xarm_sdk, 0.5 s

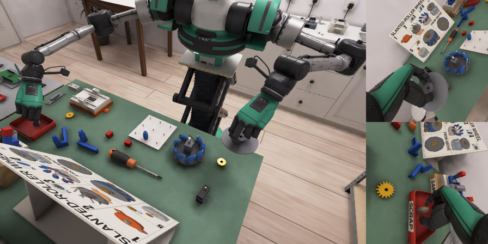R 651 -451 857, 29 -24 -92, 65 76 1, 20, tips 16 23 124, 15 71 125, 7 44 73, -10 40 65, -22 39 58. L 488 265 970, 0 0 -100, -90 44 0, 26, tips 15 -26 124, 24 -66 125, 6 -68 125, -11 -43 56, -22 -42 51. Base. Camera 935 265 1408, -66 -28 -69, -42 91 4
right.set_servo_cartesian([650.9, -451.3, 856.6, 179.4, 22.3, 139.0])
right.set_gripper_position(176)
right.move_thumb(15.5, 22.7, 124.2)
right.move_index(14.9, 71.0, 125.4)
right.move_middle(6.6, 44.1, 72.5)
right.move_ring(-9.6, 39.5, 65.3)
right.move_little(-21.7, 39.4, 58.1)
left.set_servo_cartesian([487.6, 265.2, 970.1, -179.8, 0.1, -115.9])
left.set_gripper_position(232)
left.move_thumb(14.9, -26.2, 124.2)
left.move_index(23.7, -66.5, 125.3)
left.move_middle(6.4, -68.4, 124.9)
left.move_ring(-10.6, -42.6, 55.8)
left.move_little(-22.1, -41.9, 50.8)
base.move(0.0, 0.0, 0.0)

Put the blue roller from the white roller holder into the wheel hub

right.set_servo_cartesian([647.3, -439.0, 903.2, 179.4, 22.3, 139.0])
right.set_gripper_position(192)
right.move_thumb(14.5, 21.7, 124.2)
right.move_index(14.9, 72.0, 125.4)
right.move_middle(6.6, 44.1, 74.5)
right.move_ring(-9.7, 40.6, 65.7)
right.move_little(-21.6, 39.4, 59.1)
left.set_servo_cartesian([487.6, 265.3, 970.3, -179.9, 0.1, -115.9])
left.set_gripper_position(102)
left.move_thumb(16.1, -44.5, 119.1)
left.move_index(22.8, -57.4, 123.1)
left.move_middle(6.0, -59.3, 121.7)
left.move_ring(-10.3, -42.5, 55.8)
left.move_little(-21.4, -41.2, 51.1)
